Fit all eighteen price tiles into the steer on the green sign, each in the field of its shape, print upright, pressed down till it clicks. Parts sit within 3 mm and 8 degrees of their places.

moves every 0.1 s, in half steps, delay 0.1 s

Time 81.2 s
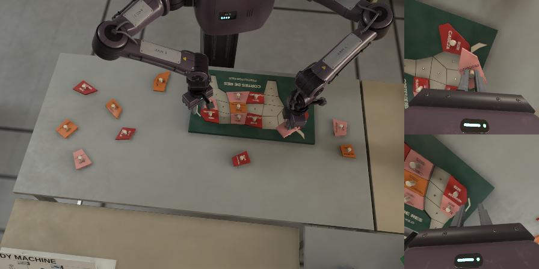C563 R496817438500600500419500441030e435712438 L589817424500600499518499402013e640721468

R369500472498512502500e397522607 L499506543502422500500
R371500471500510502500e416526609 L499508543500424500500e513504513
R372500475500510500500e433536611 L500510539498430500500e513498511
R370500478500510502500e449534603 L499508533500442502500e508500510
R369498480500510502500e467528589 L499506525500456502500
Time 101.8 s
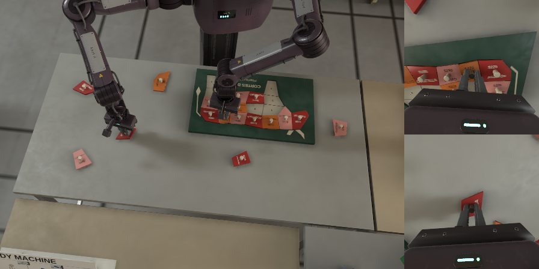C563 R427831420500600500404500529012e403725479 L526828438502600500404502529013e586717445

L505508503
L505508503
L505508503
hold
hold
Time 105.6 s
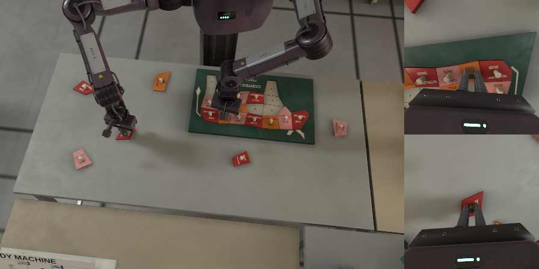C563 R427831420500600500404500529012e403725479 L527829438499600500405499530013e589718445

L500504498
L500506498
L498504498
L496504501
hold
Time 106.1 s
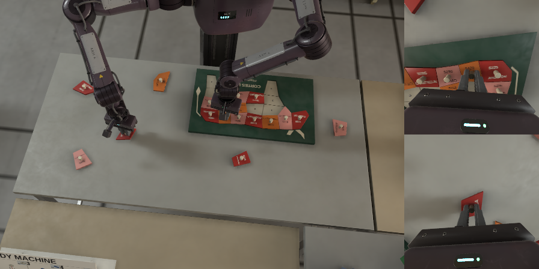C563 R428831420500600500404500529012e403725479 L526829438500600500404500530013e588718445

L495504503
L495504505
L495504507
hold
L496504509
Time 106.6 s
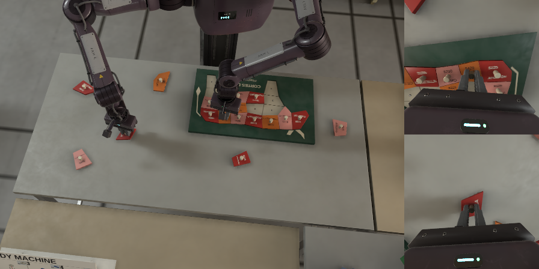C563 R428831420500600500404500529012e403725479 L526829438500600500404501529013e587718445

L496504511
L499504513
hold
L501504514
L503504514
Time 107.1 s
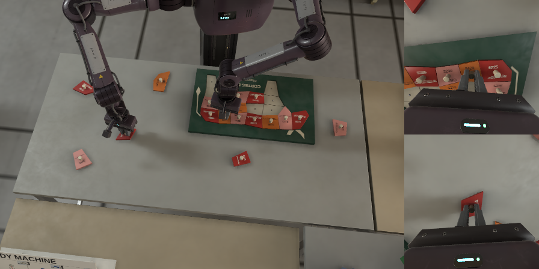C563 R427831420500600500404500529012e403725479 L526829438500600499404500529013e588718445

L505504513
L505504511
L507504511
L510506510
L510506508
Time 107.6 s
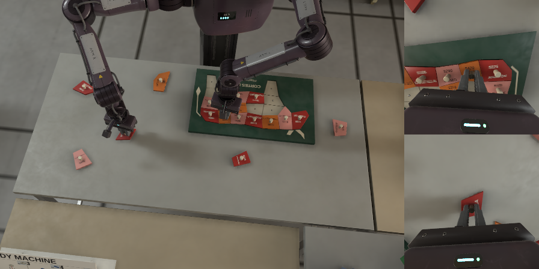C563 R427831420500600500404500529012e403725480 L527829439499600499404499529013e589718445

L510506506
L511506504
hold
L513506501
L512506497
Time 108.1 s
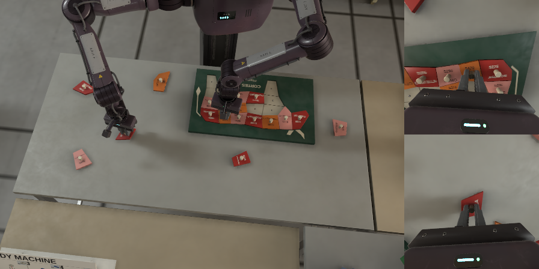C563 R427831420500600500404500529012e403725480 L527829438499600500404499530013e590718445

L510506498
L509506496
hold
L507506494
L507506492
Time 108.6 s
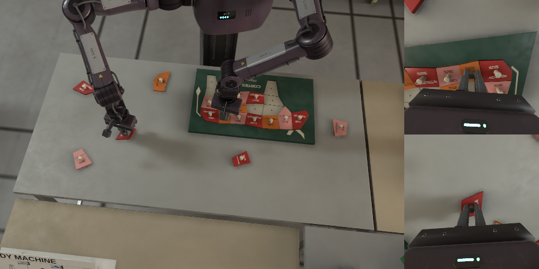C563 R427831420500600500404500529012e403725479 L527829438499600501405499530013e589718445

L505506493
L503504493
L500504492
L498504492
L497504495
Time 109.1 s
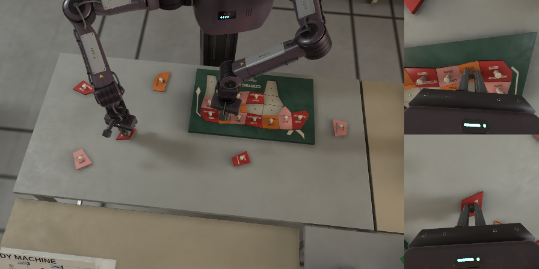C563 R428831420500600500404500529012e403725479 L527829438500600501405500530013e588718445

L495504497
L496504499
L498504500
L498504502
L501504504
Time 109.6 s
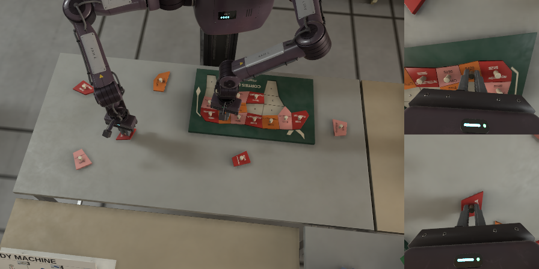C563 R428831420500600500404500529012e403725479 L526829438500600500404500529013e588718445

L501502506
L501504504500498500500
hold
L499504506500500500500
L501504506
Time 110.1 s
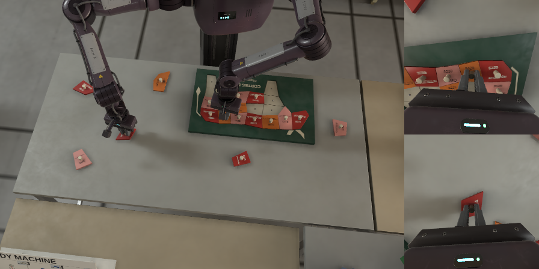C563 R427831420500600500404500529012e403725479 L526829438500600500404500529013e588718445

L502504508
L502504510
L502504510
L505504511
L507504513
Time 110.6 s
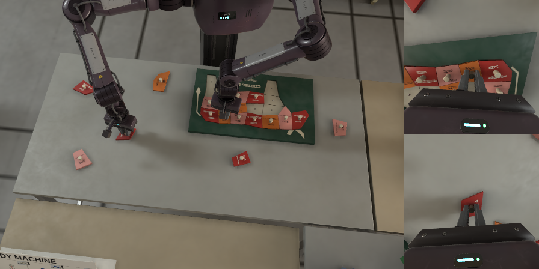C563 R427831420500600500404500529012e403725479 L526829438500600499404500529013e588718445

hold
L509506514
L511506514
L513506513
L513506511
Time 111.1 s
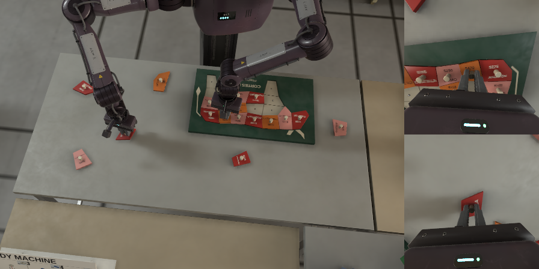C563 R427831420500600500404500529012e403725480 L527829439499600499404499529013e589718445

L510506508
L507504505
L507502503
L504500501500500498500
L502502500
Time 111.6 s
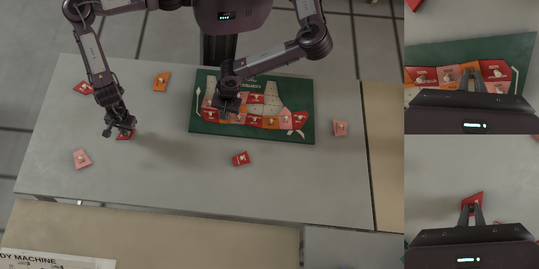C563 R427831420500600500404500529012e403725480 L527829439499600500404499529013e589718445

L500504500
hold
L502504502
hold
L502506502
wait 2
L498506502
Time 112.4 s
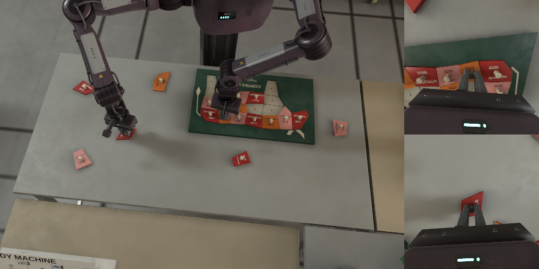C563 R427831420500600500404500529012e403725479 L527829438500600500404500529013e588718445

L494504501
hold
hold
L495504503
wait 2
L497504505
L497504503
hold
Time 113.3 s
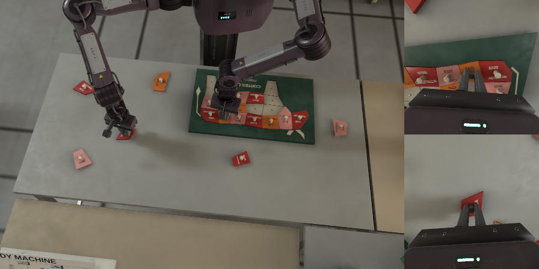C563 R427831420500600500404500529012e403725479 L526829438501600499404501529013e588719445

L498504500
L500504500
L500502498
L499504496
L499504494
L498504492
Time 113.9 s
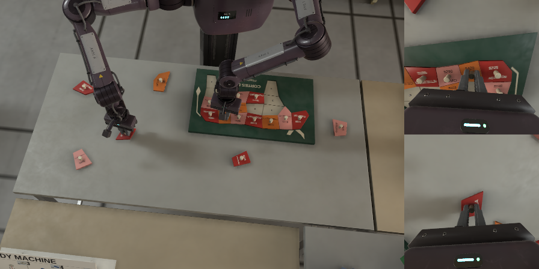C563 R427831420500600500404500529012e403725479 L526829438501600500404500529013e588719445

hold
hold
L496504491496504501500
L497502488496502501500
L498502490498498500500
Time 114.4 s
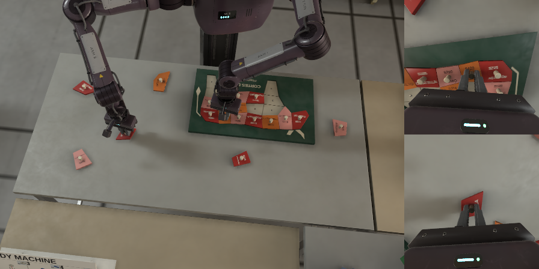C563 R428831420500600500404500529012e403725479 L526829438501600500405501531013e587719445

L501504494
L502504498497498503500
L502504502
L503502503498500500500
L503502505
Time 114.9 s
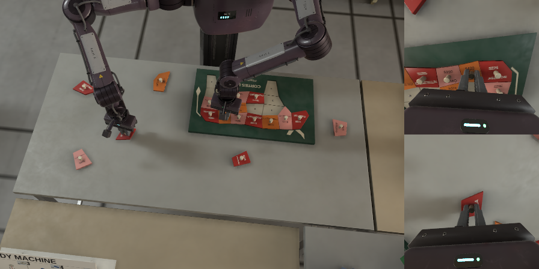C563 R427831420500600500404500529012e403725479 L526829438500600499404500529013e588719445

L503504505
L503504505
hold
hold
L503504505500496500500
hold
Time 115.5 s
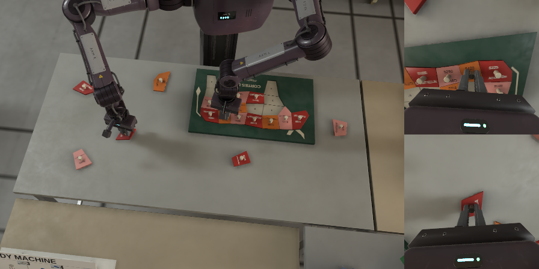C563 R427831420500600500404500529012e403725479 L527829438500600499404500529013e588718445

L501506504502504500500
L503504503502508500500
L503504505
L501504504500498500500
L503506503500494500500
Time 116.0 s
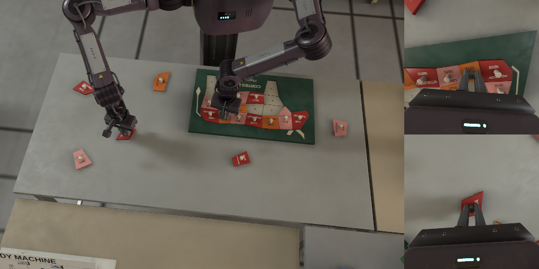C563 R427831420500600500404500529012e403725479 L527829438500600499405500531013e588718445

hold
L503504503500500500500
L502504502500506500500
hold
L504504501500500500500
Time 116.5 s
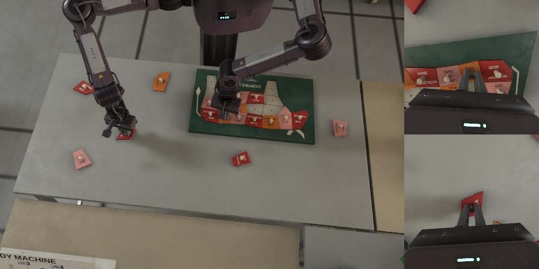C563 R427831420500600500404500529012e403725479 L527829438500600499405500531013e588719445

L502504500500494500500
L502506500500494500500
L500504502500500500500
L502504500500506500500
L500504500500506500500
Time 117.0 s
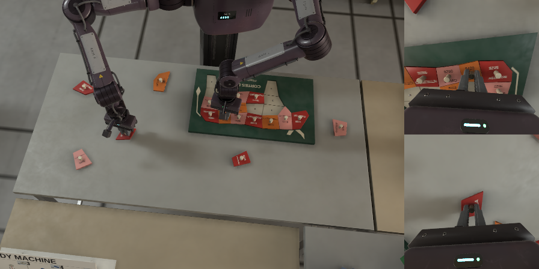C563 R427831420500600500404500529012e403725479 L527829438500600499404501529013e588719445

L500504502
L498504502500496500500
L498504502500492502500
L501504504500496502500
L501504504500504500500
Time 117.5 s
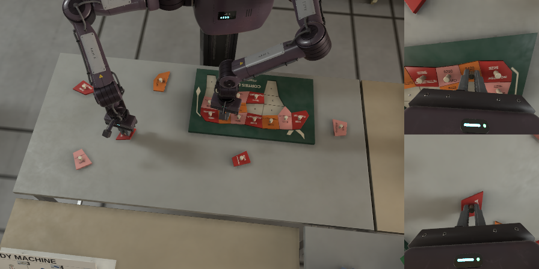C563 R427831420500600500404500529012e403725479 L526829438500600499404500528013e588719445

L501504506500508500500
L501504506500504500500
L503504503500496500500
L505504505500492500500
L505506503500496500500
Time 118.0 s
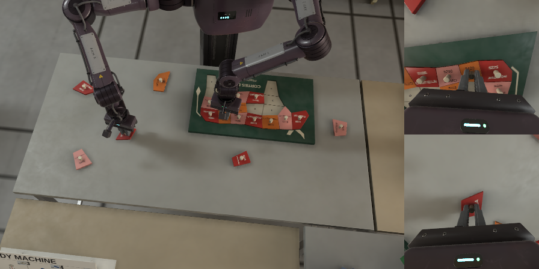C563 R427831420500600500404500529012e403725479 L526829438500600499404501529013e588719445

L504504501500504500500
L506504501500508500500
L504504499
L504506499500498500500
L503504497500494500500
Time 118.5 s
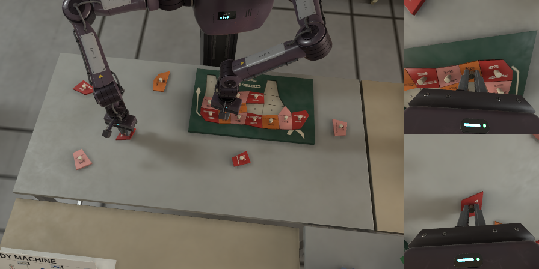C563 R427831420500600500404500529012e403725479 L527829438500600500405500531013e589719445

L502504498500494500500
hold
hold
L502492500500502500500
L504486499498504500500
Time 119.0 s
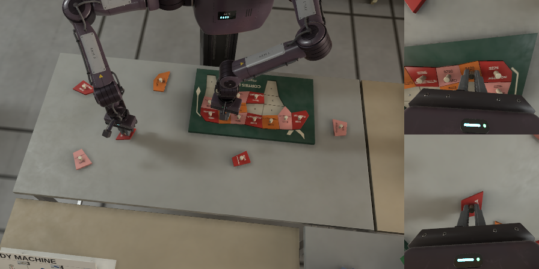C563 R427831420500600500404500529012e403725479 L527829438500600500404500528013e589719445

L504484499
L502484502
L501486504
L500492502
L500496502
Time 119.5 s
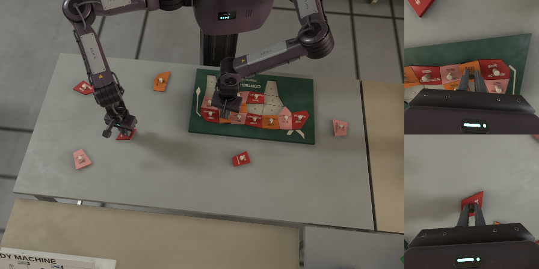C563 R427831420500600500404500529012e403725479 L527825438500600499405500530013e590717445

hold
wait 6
L498502502
L497504505
L499504504
L500504502
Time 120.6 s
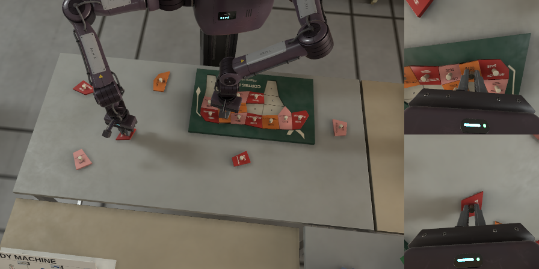C563 R427831420500600500404500529012e403725479 L526826438500600499405500530013e589717445

hold
L502502502
hold
hold
hold
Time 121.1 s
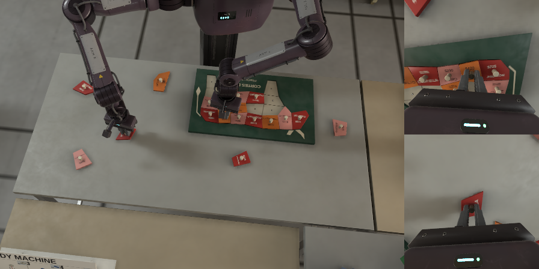C563 R427831420500600500404500529012e403725480 L526827438500600499405500530013e589718445

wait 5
L501498504
L501502504
L501508504
L502514502
L502518502502500500500
L500524502
